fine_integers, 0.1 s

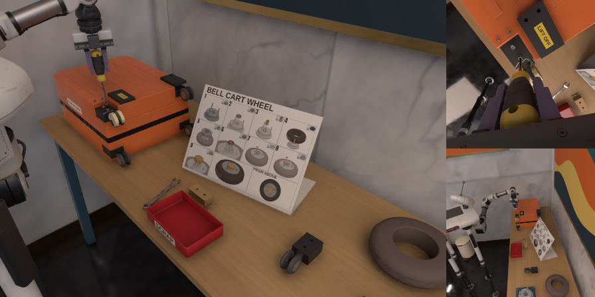R 742 93 343, 1 0 -100, 65 -76 1, 33. Base. Camera -142 -635 745, 79 28 -55, 33 -94 0
74221,9262,34264,29406,10931,61,3268,0,0,0

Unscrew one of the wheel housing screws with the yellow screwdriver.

74369,9153,33764,25161,18817,-42,42,8,2,0
